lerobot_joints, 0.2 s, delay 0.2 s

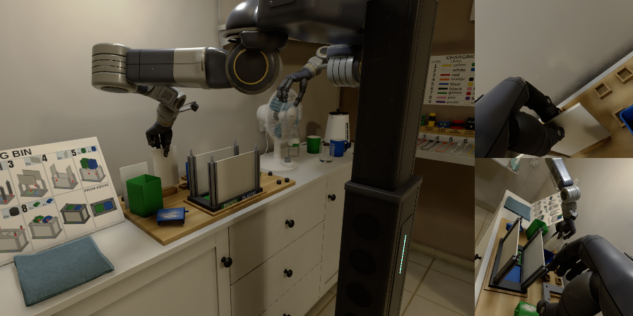R joints 97 77 -68 106 131 -87 -57, 341 -286 355, 10 29 -95, 30 90 31, 42, tips 15 18 124, 21 75 125, 4 75 125, -12 76 122, -28 78 110. L joints 33 90 -105 85 56 -54 65, 602 132 184, 0 0 -100, -100 3 0, 0, tips 15 -40 123, 23 -52 126, 7 -53 124, -10 -41 59, -20 -38 54. Torso joints 667. Base. Camera -317 658 449, 69 -67 -27, -70 -71 -2
{"right_j1.pos": 96.6, "right_j2.pos": 76.6, "right_j3.pos": -67.9, "right_j4.pos": 105.9, "right_j5.pos": 131.2, "right_j6.pos": -86.7, "right_j7.pos": -56.9, "right_grip.pos": 44, "right_thumb_x.pos": 14.8, "right_thumb_y.pos": 18.2, "right_thumb_z.pos": 124.4, "right_index_x.pos": 21.1, "right_index_y.pos": 75.4, "right_index_z.pos": 125.4, "right_middle_x.pos": 4.0, "right_middle_y.pos": 75.4, "right_middle_z.pos": 125.4, "right_ring_x.pos": -12.4, "right_ring_y.pos": 76.2, "right_ring_z.pos": 121.5, "right_little_x.pos": -27.6, "right_little_y.pos": 77.9, "right_little_z.pos": 109.6, "left_j1.pos": 33.3, "left_j2.pos": 89.6, "left_j3.pos": -105.3, "left_j4.pos": 84.8, "left_j5.pos": 56.4, "left_j6.pos": -53.8, "left_j7.pos": 65.2, "left_grip.pos": 0, "left_thumb_x.pos": 14.6, "left_thumb_y.pos": -39.9, "left_thumb_z.pos": 123.5, "left_index_x.pos": 23.1, "left_index_y.pos": -52.1, "left_index_z.pos": 125.7, "left_middle_x.pos": 6.7, "left_middle_y.pos": -52.7, "left_middle_z.pos": 124.3, "left_ring_x.pos": -9.6, "left_ring_y.pos": -41.0, "left_ring_z.pos": 59.1, "left_little_x.pos": -20.0, "left_little_y.pos": -37.8, "left_little_z.pos": 54.3, "t1.pos": 667.1, "forward.pos": 0.0, "left.pos": 0.0, "turn_left.pos": 0.0}

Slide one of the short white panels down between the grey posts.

{"right_j1.pos": 96.5, "right_j2.pos": 76.8, "right_j3.pos": -67.7, "right_j4.pos": 105.7, "right_j5.pos": 131.3, "right_j6.pos": -86.7, "right_j7.pos": -56.8, "right_grip.pos": 44, "right_thumb_x.pos": 14.5, "right_thumb_y.pos": 18.0, "right_thumb_z.pos": 124.5, "right_index_x.pos": 21.0, "right_index_y.pos": 75.5, "right_index_z.pos": 125.4, "right_middle_x.pos": 4.0, "right_middle_y.pos": 76.1, "right_middle_z.pos": 125.5, "right_ring_x.pos": -12.5, "right_ring_y.pos": 76.0, "right_ring_z.pos": 121.5, "right_little_x.pos": -27.5, "right_little_y.pos": 77.8, "right_little_z.pos": 109.6, "left_j1.pos": 37.8, "left_j2.pos": 98.2, "left_j3.pos": -96.0, "left_j4.pos": 86.6, "left_j5.pos": 77.8, "left_j6.pos": -52.8, "left_j7.pos": 38.6, "left_grip.pos": 0, "left_thumb_x.pos": 20.1, "left_thumb_y.pos": -76.5, "left_thumb_z.pos": 101.8, "left_index_x.pos": 17.8, "left_index_y.pos": -31.2, "left_index_z.pos": 114.3, "left_middle_x.pos": 4.3, "left_middle_y.pos": -34.6, "left_middle_z.pos": 113.3, "left_ring_x.pos": -9.8, "left_ring_y.pos": -41.3, "left_ring_z.pos": 58.6, "left_little_x.pos": -19.3, "left_little_y.pos": -37.7, "left_little_z.pos": 54.5, "t1.pos": 665.4, "forward.pos": 0.1, "left.pos": -0.1, "turn_left.pos": 0.0}
